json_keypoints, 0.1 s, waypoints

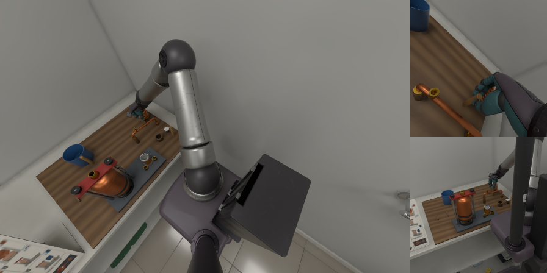R 622 -114 856, 0 0 -100, 99 15 0, 8, tips 15 36 124, 24 60 126, 6 60 125, -10 40 60, -21 40 54. Base. Camera -18 98 1548, 30 -42 -86, -81 -58 0
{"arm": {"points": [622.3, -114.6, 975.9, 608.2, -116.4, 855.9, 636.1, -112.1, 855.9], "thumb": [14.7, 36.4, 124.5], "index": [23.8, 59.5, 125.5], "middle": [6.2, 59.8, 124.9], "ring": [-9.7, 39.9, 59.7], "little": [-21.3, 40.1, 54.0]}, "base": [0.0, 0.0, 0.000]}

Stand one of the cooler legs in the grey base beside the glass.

{"arm": {"points": [621.5, -114.5, 1009.0, 611.6, -115.6, 889.0, 631.3, -112.5, 889.0], "thumb": [15.7, 44.3, 122.0], "index": [22.7, 55.3, 124.3], "middle": [6.2, 56.8, 123.7], "ring": [-9.7, 40.9, 57.5], "little": [-21.4, 41.3, 51.8]}, "base": [-0.3, 0.2, 0.000]}
